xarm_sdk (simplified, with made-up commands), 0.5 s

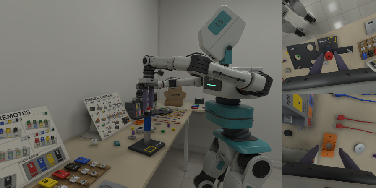R 539 -467 60, 0 0 -100, -88 48 0, 86. L 535 31 240, 3 4 -100, 67 74 5, 45. Base. Camera 658 953 429, -9 -99 -12, -100 9 0
right.set_servo_cartesian([538.6, -466.6, 60.0, 179.9, -0.3, -118.7])
right.set_gripper_position(573)
left.set_servo_cartesian([535.1, 30.6, 239.5, 177.0, -0.1, 138.1])
left.set_gripper_position(299)
base.move(0.0, 0.0, 0.0)

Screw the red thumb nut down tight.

right.set_gripper_position(571)
left.set_servo_cartesian([535.6, 29.7, 239.5, 177.8, 2.0, 183.4])
base.move(0.1, -0.1, 0.0)
